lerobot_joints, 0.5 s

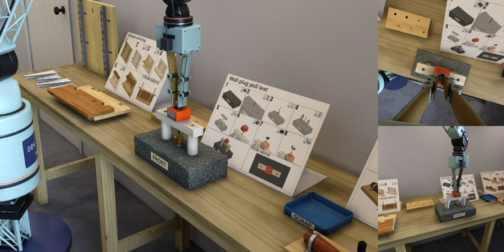R joints 18 29 97 0 54 -68, 751 -238 241, 0 0 -100, 77 -64 0, 16. Torso joints 45. Base. Camera 877 -1684 766, -6 92 -39, 100 7 1
{"j1.pos": 18.2, "j2.pos": 28.8, "j3.pos": 97.5, "j4.pos": 0.0, "j5.pos": 53.5, "j6.pos": -68.1, "grip.pos": 9, "t1.pos": 45.4, "forward.pos": 0.0, "left.pos": 0.0, "turn_left.pos": 0.0}

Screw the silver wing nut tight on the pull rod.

{"j1.pos": 18.2, "j2.pos": 28.9, "j3.pos": 97.4, "j4.pos": -0.1, "j5.pos": 53.7, "j6.pos": -21.5, "grip.pos": 0, "t1.pos": 45.4, "forward.pos": -0.1, "left.pos": 0.0, "turn_left.pos": 0.0}
